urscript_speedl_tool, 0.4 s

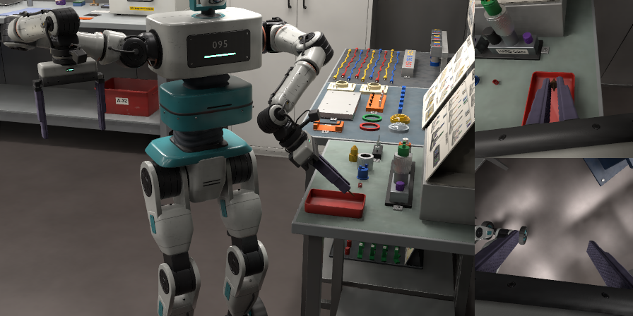R -401 526 1524, 0 100 0, -89 0 -45, 128. L 270 699 1559, 72 69 -5, -6 0 -100, 12. Base. Camera 771, 0 37 93, 100 1 0

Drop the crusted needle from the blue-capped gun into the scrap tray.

speedl(in_tool([0.000, 0.000, 0.000, 0.00, 0.00, 0.00]), a=5) # right
rq_move(0) # right
speedl(in_tool([-0.004, 0.001, 0.005, 0.00, 0.00, 0.00]), a=5) # left
rq_move(255) # left
set_base([0.000, 0.000, 0.000])
